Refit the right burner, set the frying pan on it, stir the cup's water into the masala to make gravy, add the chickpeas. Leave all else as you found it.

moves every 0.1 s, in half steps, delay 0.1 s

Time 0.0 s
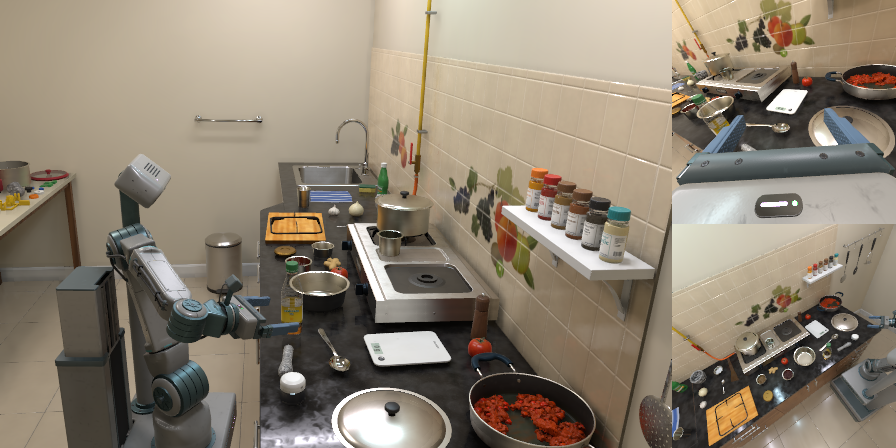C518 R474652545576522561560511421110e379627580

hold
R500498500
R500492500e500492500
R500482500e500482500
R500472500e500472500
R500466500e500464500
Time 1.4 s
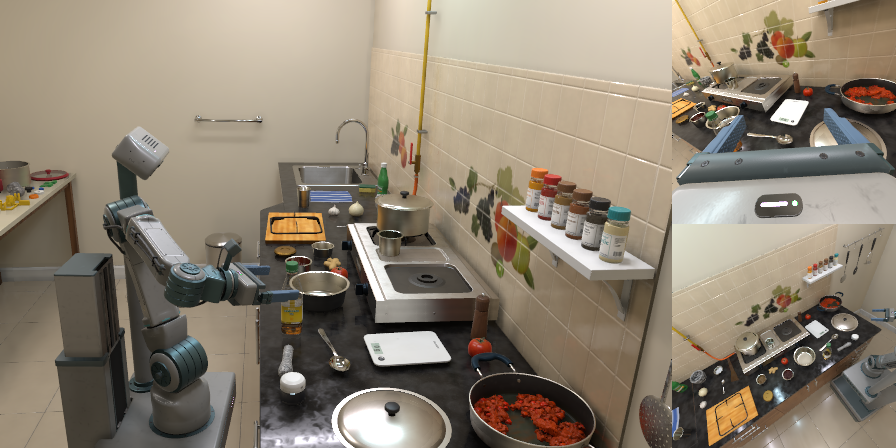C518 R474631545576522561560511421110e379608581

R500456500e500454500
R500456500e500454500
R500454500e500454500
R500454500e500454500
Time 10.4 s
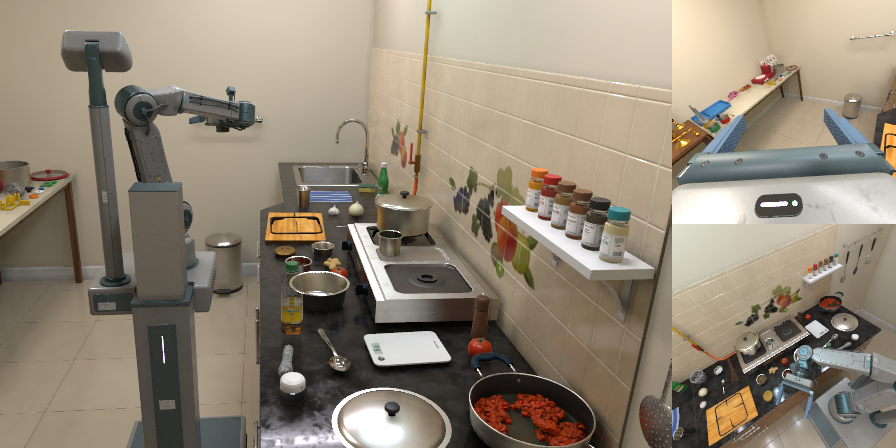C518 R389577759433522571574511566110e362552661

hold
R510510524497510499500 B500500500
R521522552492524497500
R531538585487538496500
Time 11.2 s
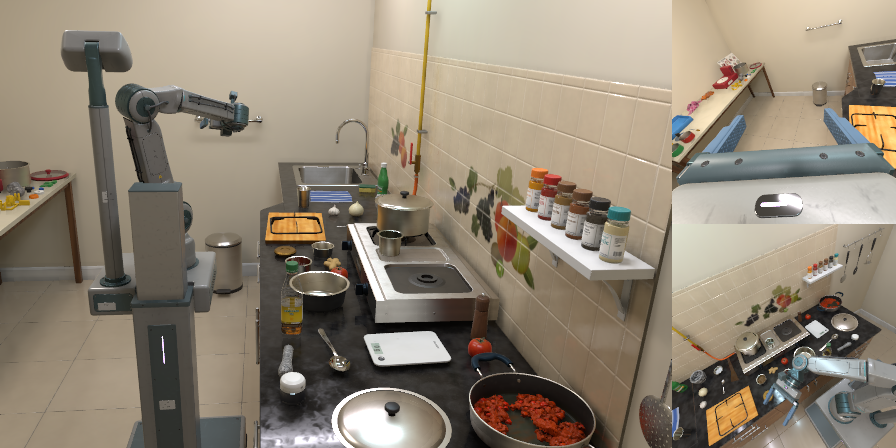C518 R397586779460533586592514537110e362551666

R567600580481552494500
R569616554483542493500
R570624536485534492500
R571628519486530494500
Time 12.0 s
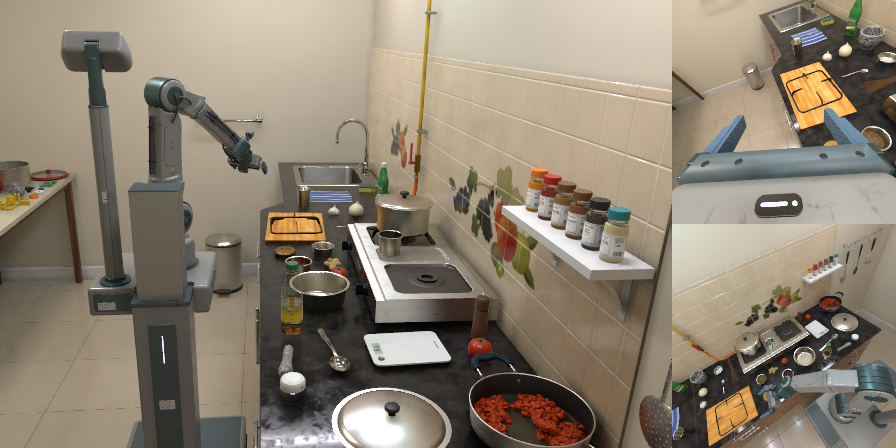C518 R424630798508552585598510484110e376547693

R561628484491512496500
R562628481491512496500
R561628482489512497500
R560626480489512497500e578554602
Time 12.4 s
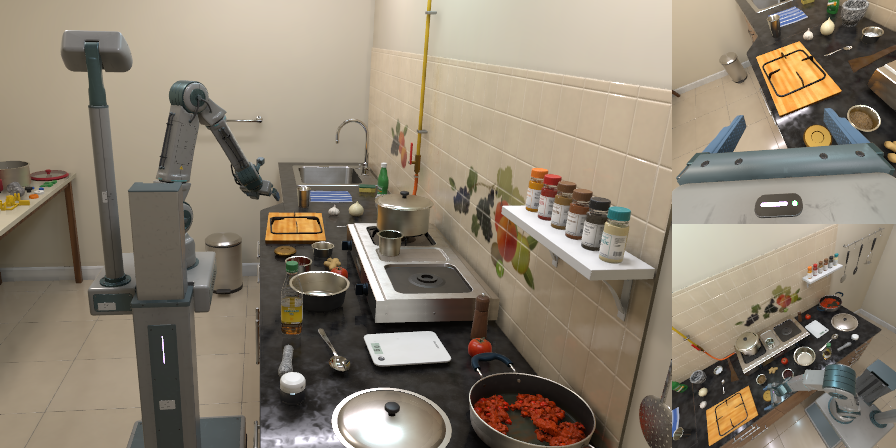C518 R437657795517558580597506475110e389552713

R560624480491512496500
R558618481492510497500
R551608485492510497500
R538584487495508498500
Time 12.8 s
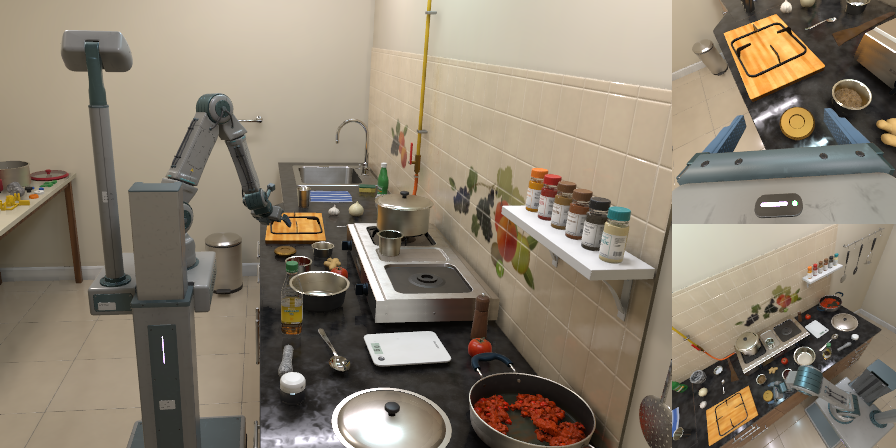C518 R449682792524562574595502468110e404564733

R527556491496506497500
R515528494
hold
hold
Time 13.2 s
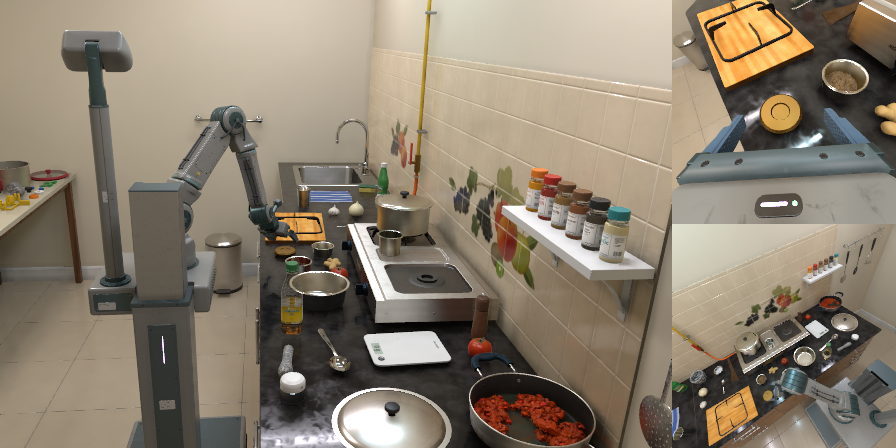C518 R455695790528564571593500464110e411574743

hold
hold
R501520515500498500500
R502540530
R503560544500496500500
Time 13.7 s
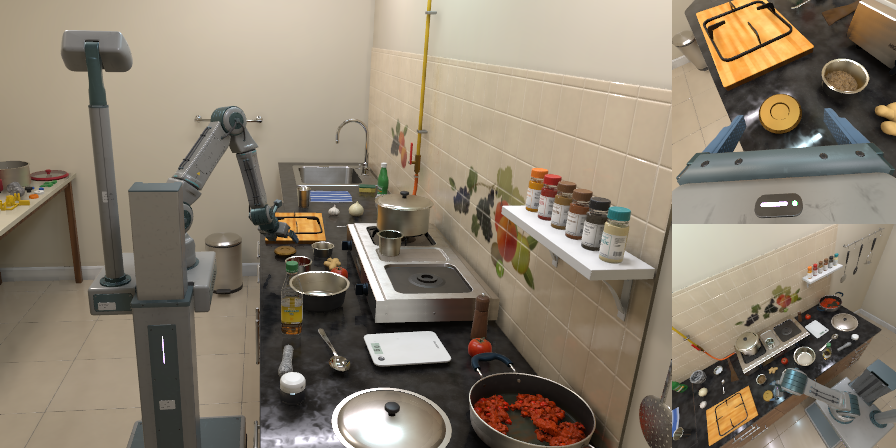C518 R455696790528564572593500464110e412575744

R504564547502496499500
R502556538502496499500
R503542528
R505530518
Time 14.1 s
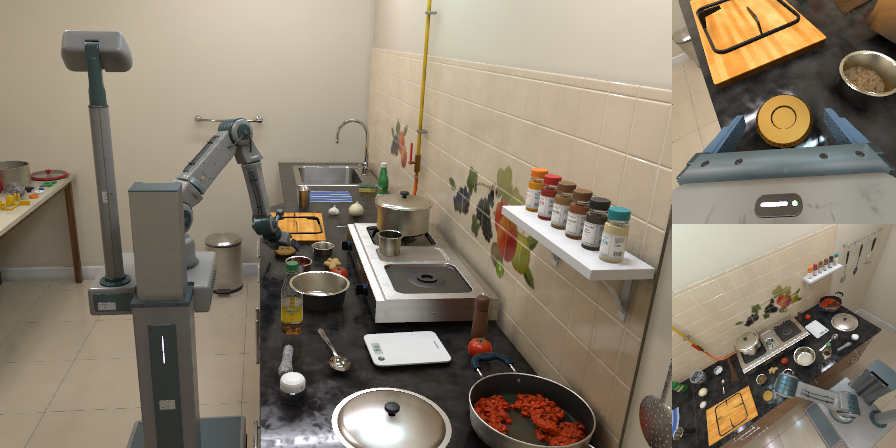C518 R456708799526564573594500467110e416586754

R504526512
R502516508
hold
R500500500
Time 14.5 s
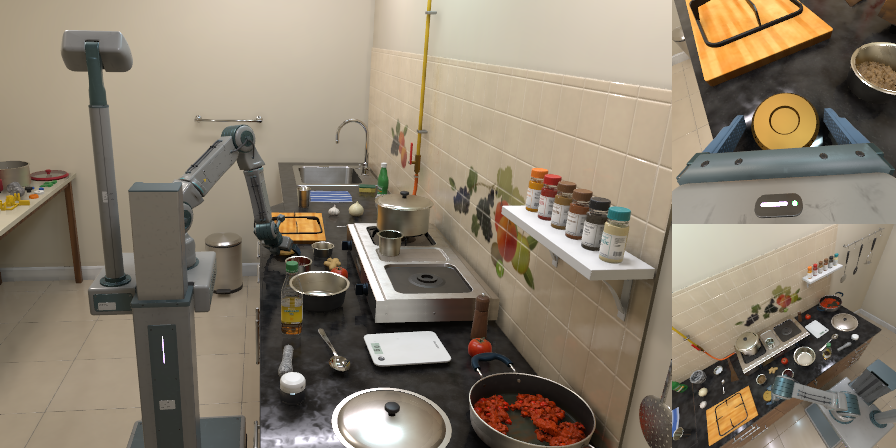C518 R456713802526564573594500467110e417591757

R502500499500500500460
R502500499500500500460
R500500500500500500460
R500500500500500500460
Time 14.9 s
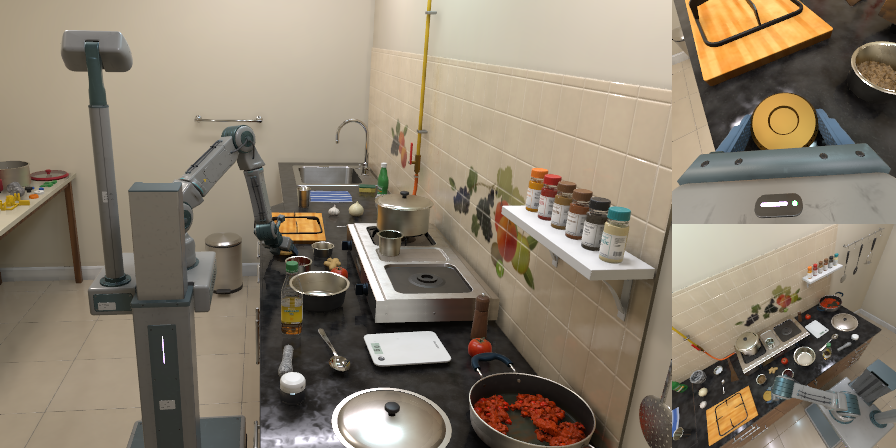C518 R456713802526564573594500467086e417592757

R500500500500500500490
R500500500500500500490
R500500500500500500490
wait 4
R500480500
R503462496
R521450484500506500500
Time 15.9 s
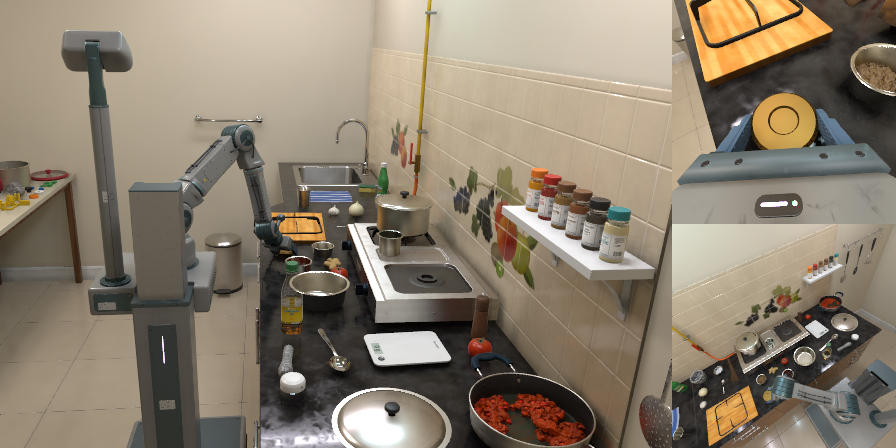C518 R456711802526564573594500467086e417591757

R540454468500514500500
R559458453501520502500
R572460442502524499500
R585460433502530499500
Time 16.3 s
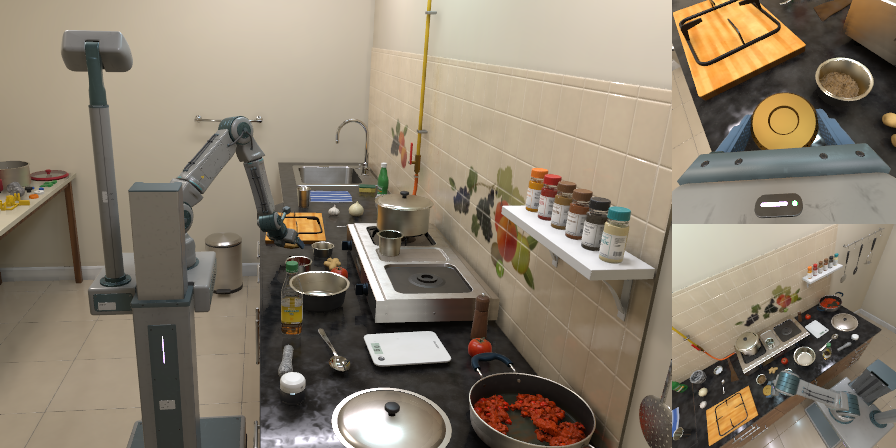C518 R465702795533564570591500458086e416583750

R593460427500532500500
R601460421500536500500
R606458413500538500500e519478454
R607462411500538500500e522482455
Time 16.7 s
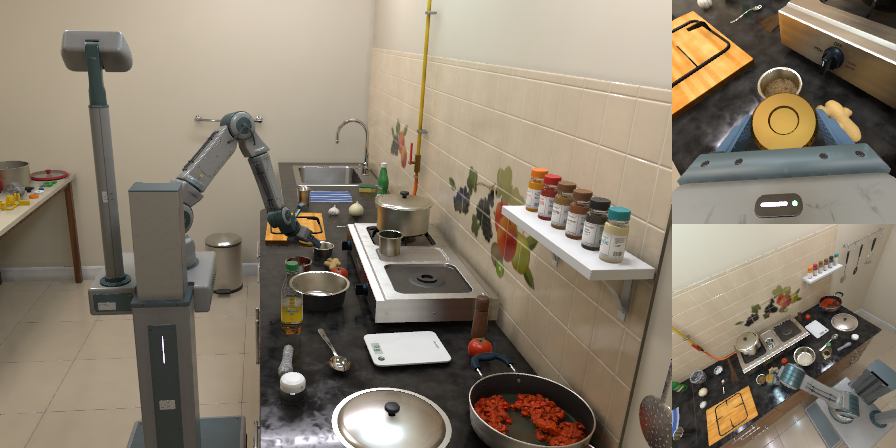C518 R484695780548564561578500438086e419578742

R607462406500536500500e521486458
R605466403499536498500e521492462
R602468402499536498500
R600472398500536500500
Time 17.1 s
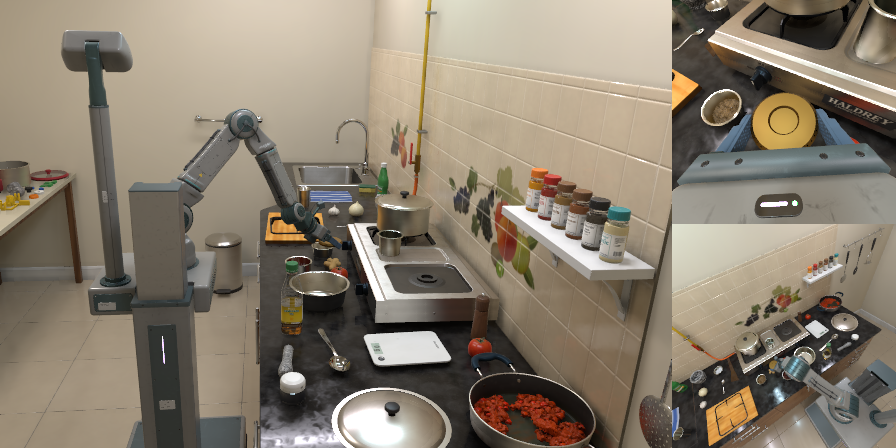C518 R505688761562564546560500420086e423575733

R598474395500536500500
R594478390500536500500
R589480390499534498500
R588484387499532498500
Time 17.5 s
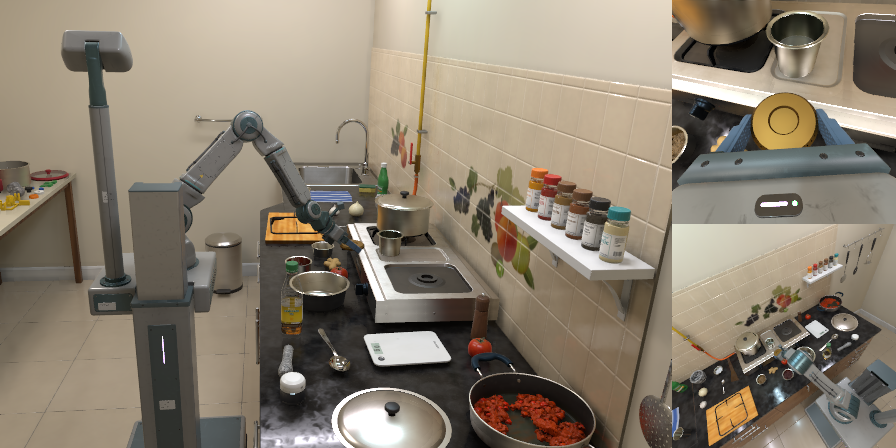C518 R525683739571564530538500408086e429575726

R587486385500532500500
R585490381500532500500
R584488384500532500500e543522453
R578490390499530498500e540524452
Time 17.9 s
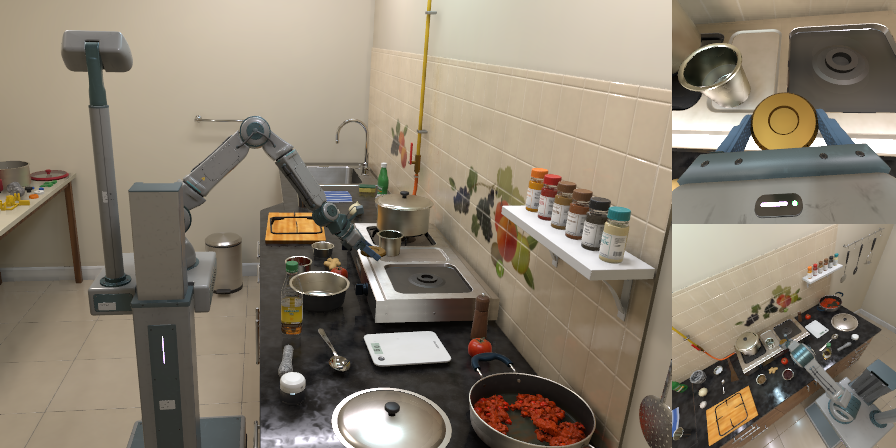C518 R542680715576564513517500401086e437579719

R570490400499526498500e537524454
R552494423500520500500e528522467
R536492448500514500500e519514476
R517496473
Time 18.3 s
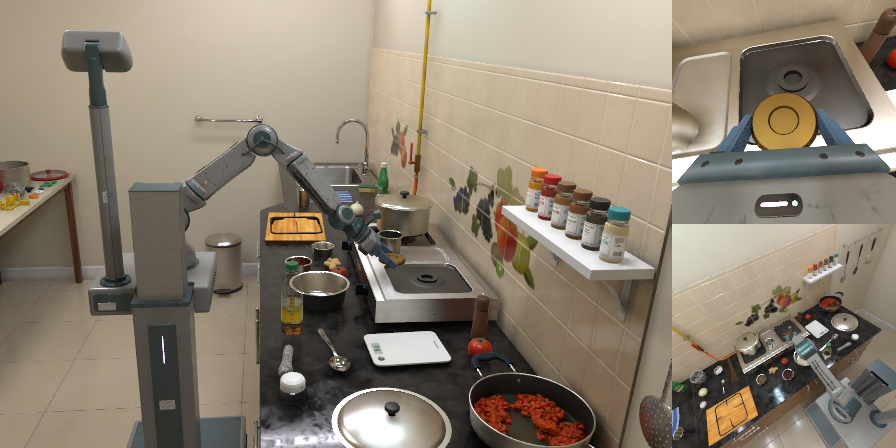C518 R555679697577564500500500400086e444583709

hold
hold
hold
hold
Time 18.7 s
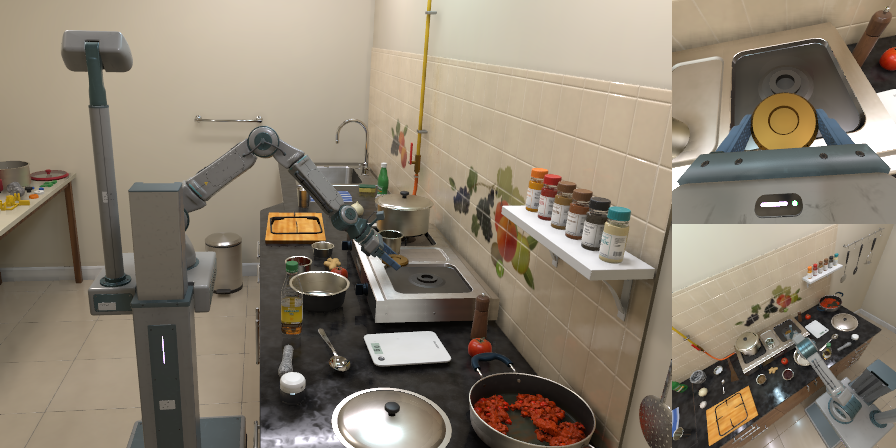C518 R557679695577564499498500400086e446584708

R520500499
R544502497501502497500
R569504498
R580508497
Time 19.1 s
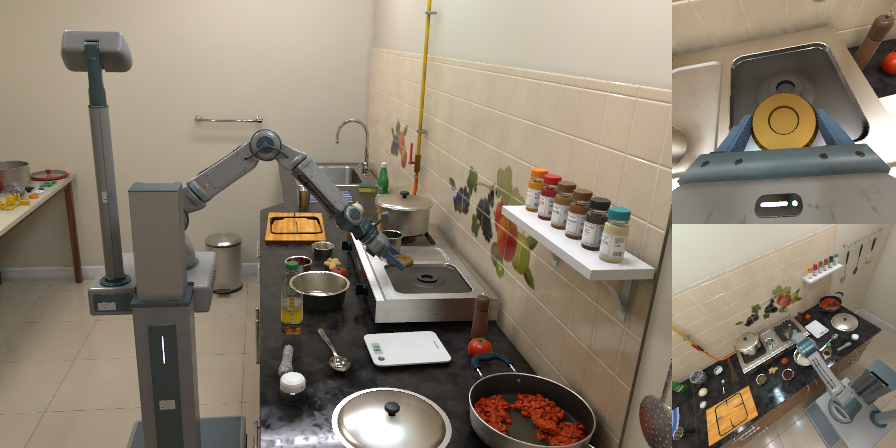C518 R562679694577563498497500400086e448586706

R583508495
R576510494
R559512496
R541516497501500497500
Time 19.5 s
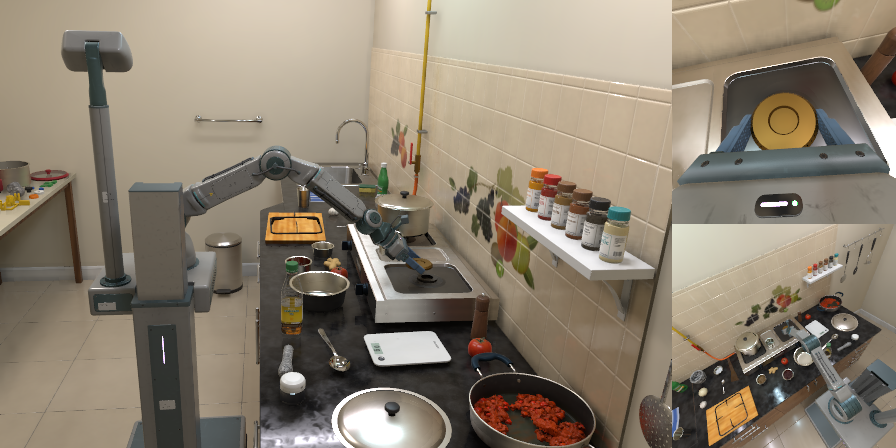C518 R578681694577563498497500400086e456598695

R526522498
R516526501
R510524502
R503520501
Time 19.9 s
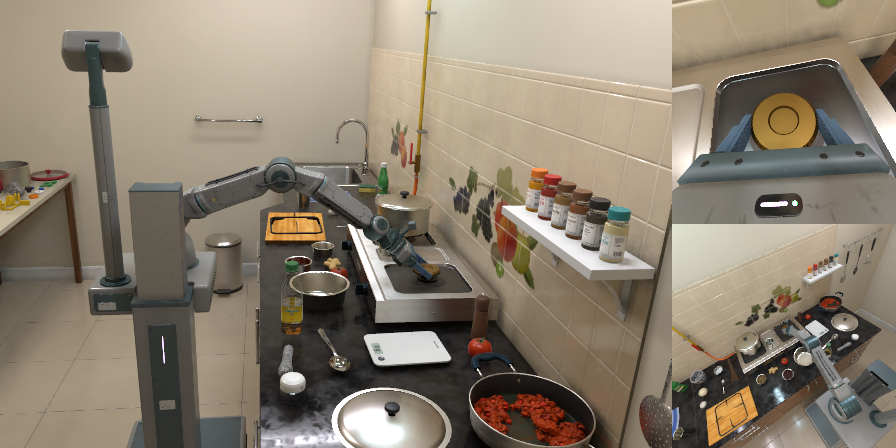C518 R584686693578562498497500400086e461606691

R500520500
R498518501
R498512501
R498504501500500500522
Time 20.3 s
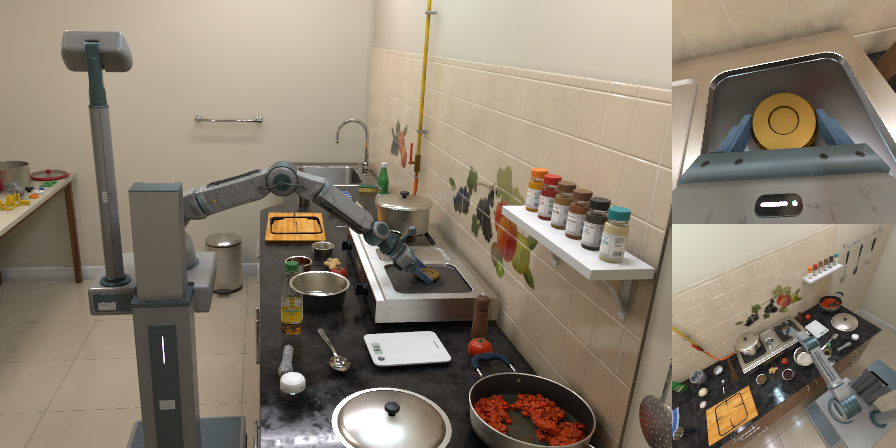C518 R584690693578562498497500400086e462609692

hold
R500502500
hold
hold
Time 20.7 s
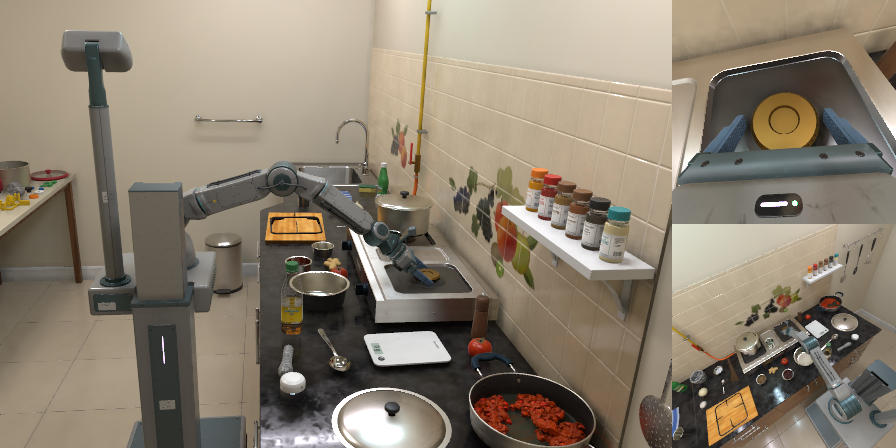C518 R584691693578562498497500400108e462610692

hold
R489478501
R477456503500498500500
R464440510
R453442518500494500500
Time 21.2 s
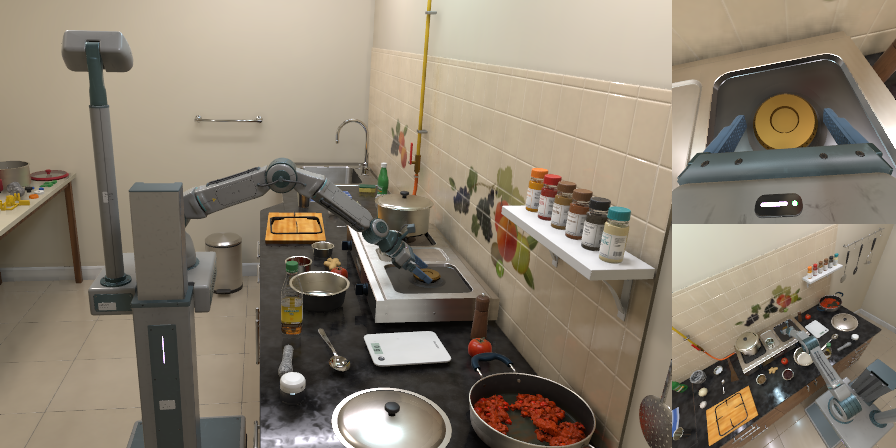C518 R582687694578562498498501400108e460605693

R444450536498490501500
R436456549498486501460
R429464559500484500460
R428468565500484500460
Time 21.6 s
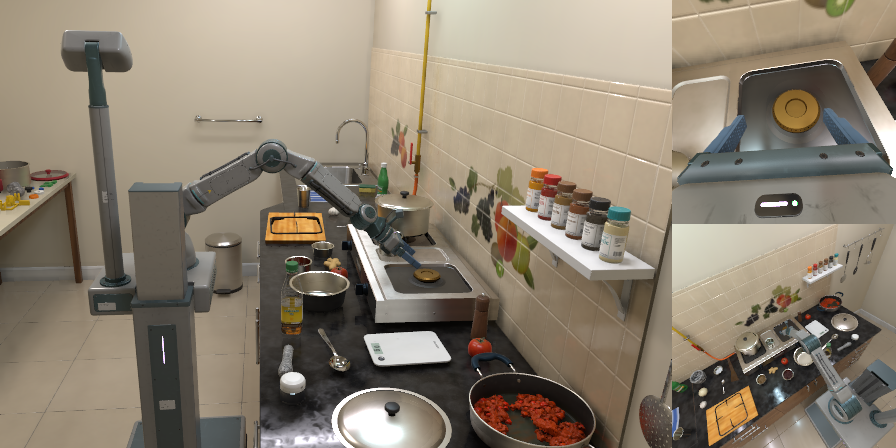C518 R571676700578562503504500400107e452591698

R419470574499480503470e447438528
R411468585499478503500e441438522
R404468588500476500500e436438520
R402470594500474500500e435444523
